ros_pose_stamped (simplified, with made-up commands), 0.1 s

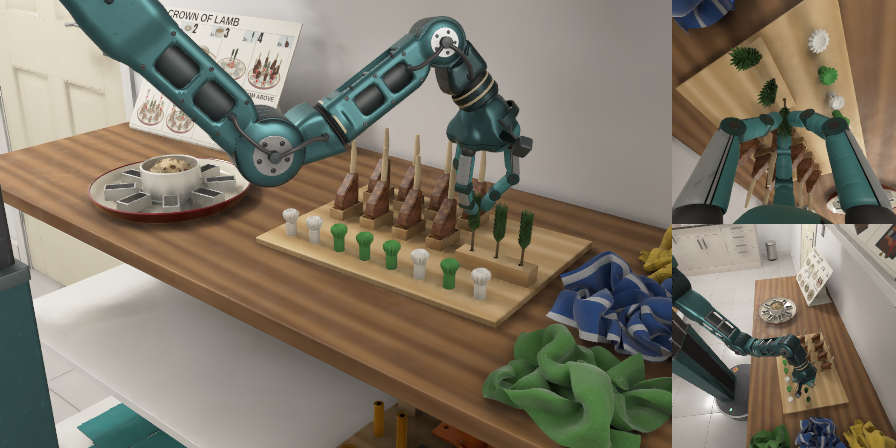R 537 -266 978, 6 6 -100, -58 81 1, 10, tips 0 -12 152, 12 7 152, -13 7 152. Base. Camera -402 -833 1415, 68 61 -40, 66 -75 -1
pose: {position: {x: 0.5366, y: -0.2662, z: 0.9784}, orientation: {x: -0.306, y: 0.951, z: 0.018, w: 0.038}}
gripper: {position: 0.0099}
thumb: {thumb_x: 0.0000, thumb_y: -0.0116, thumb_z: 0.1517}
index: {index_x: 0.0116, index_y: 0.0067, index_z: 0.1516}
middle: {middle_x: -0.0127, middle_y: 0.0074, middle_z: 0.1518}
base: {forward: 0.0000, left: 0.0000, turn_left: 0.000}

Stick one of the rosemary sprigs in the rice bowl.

pose: {position: {x: 0.5364, y: -0.2657, z: 0.9992}, orientation: {x: -0.306, y: 0.951, z: 0.018, w: 0.038}}
gripper: {position: 0.0000}
thumb: {thumb_x: 0.0000, thumb_y: -0.0021, thumb_z: 0.1469}
index: {index_x: -0.0002, index_y: -0.0006, index_z: 0.1447}
middle: {middle_x: 0.0005, middle_y: -0.0002, middle_z: 0.1441}
base: {forward: 0.0001, left: 0.0000, turn_left: 0.000}
